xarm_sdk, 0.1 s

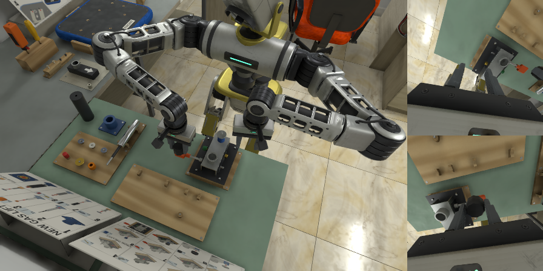R 390 -88 912, 0 0 -100, 8 -100 0, 40. L 312 123 974, 0 -1 -100, 33 -94 1, 46. Base. Camera 766 188 1665, -51 -25 -83, -45 89 1
right.set_servo_cartesian([389.7, -87.6, 912.1, -179.8, -0.2, 4.6])
right.set_gripper_position(309)
left.set_servo_cartesian([312.1, 122.9, 974.0, 179.3, 0.5, 19.4])
left.set_gripper_position(354)
base.move(0.0, 0.0, 0.0)

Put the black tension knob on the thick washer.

right.set_servo_cartesian([342.3, -50.6, 925.1, -179.8, -0.2, 20.1])
right.set_gripper_position(232)
left.set_servo_cartesian([335.7, 166.5, 987.0, 179.6, 0.4, 19.5])
base.move(0.0, 0.2, 0.0)
